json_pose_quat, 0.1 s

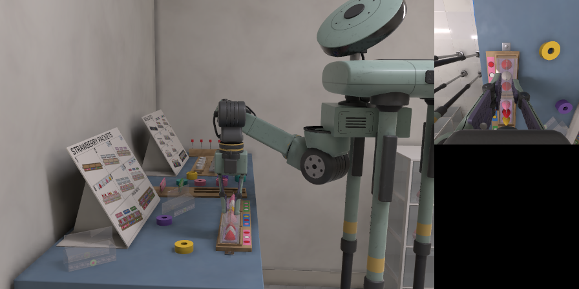R 499 154 103, 0 0 -100, 100 0 0, 20. Base. Camera 468 1220 447, 6 -98 -16, -100 -6 1
{"arm": {"position": [0.499, 0.154, 0.103], "rotation": [0.000, -0.708, -0.706, -0.001], "gripper": 0.020}, "base": [0.000, 0.000, 0.000]}

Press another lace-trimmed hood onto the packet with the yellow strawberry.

{"arm": {"position": [0.501, 0.155, 0.136], "gripper": 0.024}}
